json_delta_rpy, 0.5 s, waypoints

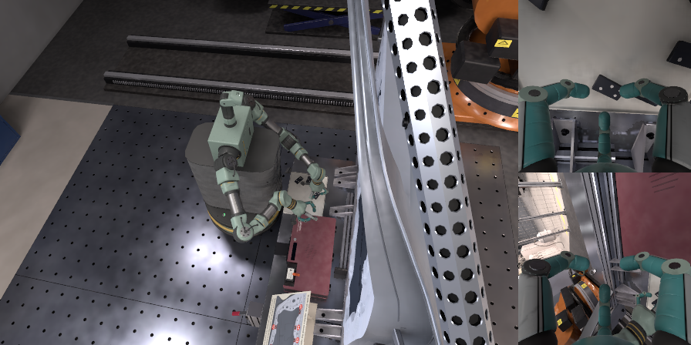R 524 -284 594, 76 0 -65, -50 64 -58, 47, tips 0 -32 133, 28 16 133, -27 16 133. L 508 -8 375, 0 0 -100, -57 83 0, 47, tips 0 32 133, 27 -15 133, -27 -16 133. Base. Camera 594 -1258 2492, -19 53 -83, 97 22 -9

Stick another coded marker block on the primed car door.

{"right": {"position": {"x": 0.0, "y": 0.2, "z": 0.0}, "rotation": {"roll": -0.1, "pitch": 0.0, "yaw": 0.0}, "thumb": {"thumb_x": 0.0, "thumb_y": -0.3, "thumb_z": -0.3}, "index": {"index_x": 0.4, "index_y": 0.1, "index_z": -0.1}, "middle": {"middle_x": 0.2, "middle_y": -0.3, "middle_z": -0.8}}, "left": {"position": {"x": -1.7, "y": 0.4, "z": -33.2}, "rotation": {"roll": -0.1, "pitch": -0.2, "yaw": 0.0}, "thumb": {"thumb_x": 0.0, "thumb_y": -0.4, "thumb_z": -0.1}, "index": {"index_x": 0.0, "index_y": -0.1, "index_z": 0.3}, "middle": {"middle_x": -0.1, "middle_y": 0.4, "middle_z": -0.1}}}
